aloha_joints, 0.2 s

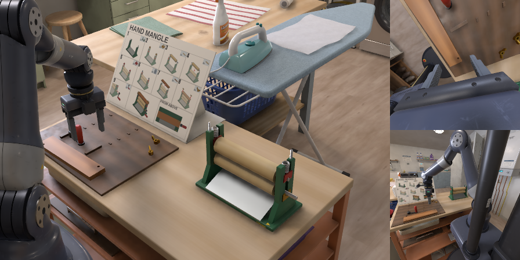R joints -38 32 89 1 60 -43, 401 273 129, -3 0 -100, 99 -17 -3, 72. Torso joints 525. Base. Camera -169 -763 860, 58 60 -55, 70 -71 -4
[-0.663, 0.566, 1.553, 0.024, 1.049, -0.751, 0.66, 0.525, 0.000, 0.000, 0.000]

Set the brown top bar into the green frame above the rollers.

[-0.760, 0.622, 1.496, 0.033, 1.051, -0.777, 0.66, 0.525, 0.000, 0.000, 0.000]
